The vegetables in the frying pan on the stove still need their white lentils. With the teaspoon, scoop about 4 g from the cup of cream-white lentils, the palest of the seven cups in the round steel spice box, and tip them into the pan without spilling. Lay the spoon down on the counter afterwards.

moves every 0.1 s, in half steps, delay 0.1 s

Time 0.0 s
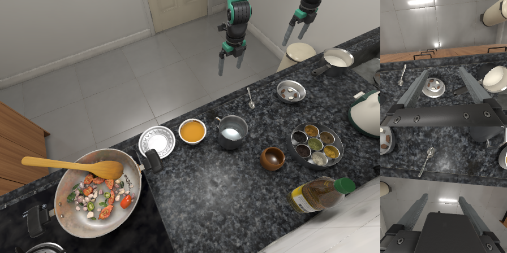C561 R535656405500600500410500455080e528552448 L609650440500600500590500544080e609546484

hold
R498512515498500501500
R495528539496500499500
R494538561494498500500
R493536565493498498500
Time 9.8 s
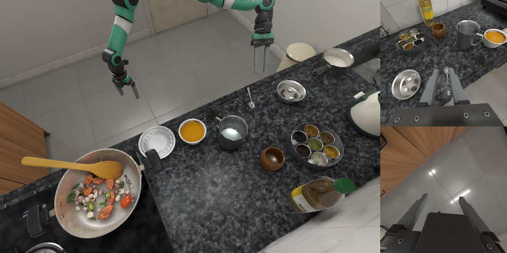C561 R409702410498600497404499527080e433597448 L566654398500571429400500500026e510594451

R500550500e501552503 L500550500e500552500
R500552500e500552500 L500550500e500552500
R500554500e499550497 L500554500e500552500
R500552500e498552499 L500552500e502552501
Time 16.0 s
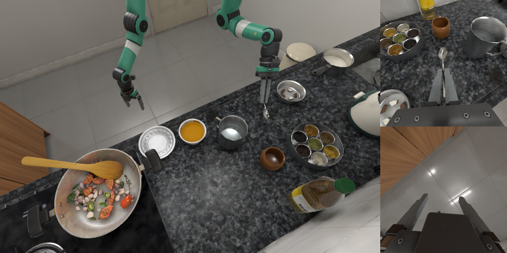C561 R409727410498600496404499527080e434625450 L572670370499577437400493494005e535628459

L637496455522468510500
L617496462518472508500
L589498471515478506500
L554498483
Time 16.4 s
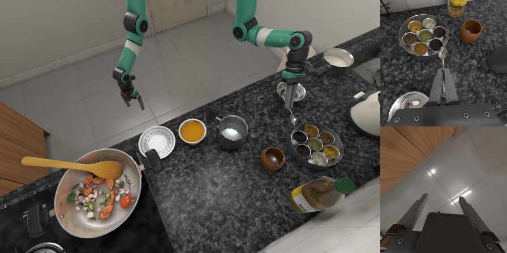C561 R409727410498600496404499527080e434625450 L595669362504585447404489475005e551630440

hold
hold
hold
L498500499500500500500
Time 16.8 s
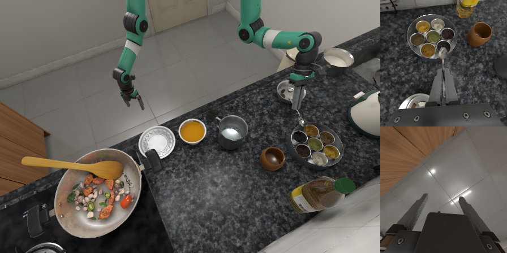C561 R409727410498600497404499527080e434625450 L600669361505586449405489471005e556629435

B501501500
L500500500 B508504499
B520511498
B535518497
B546523496
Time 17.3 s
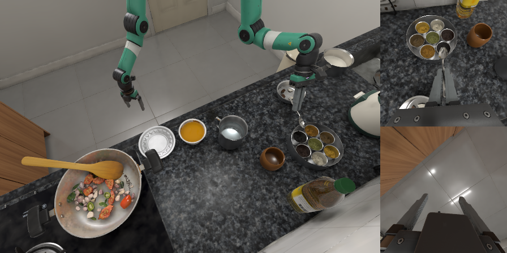C561 R409728408498600497404499527080e435625447 L600669358505586449405488471005e557629431

B551525495
B549524495
B542521495
B530515497
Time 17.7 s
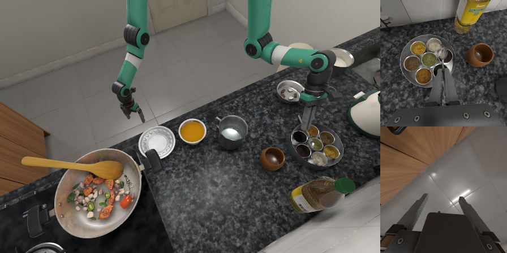C561 R413727386498600496404499528080e439625426 L603669334504586449405489472005e561629409

B515507498
hold
hold
hold
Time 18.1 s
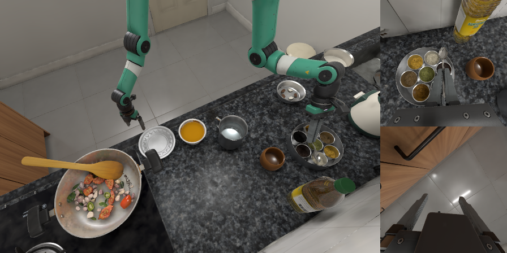C561 R414727378498600497404499529080e440625417 L604669324504586449404489473005e562629399

hold
hold
hold
L503500499514488517500
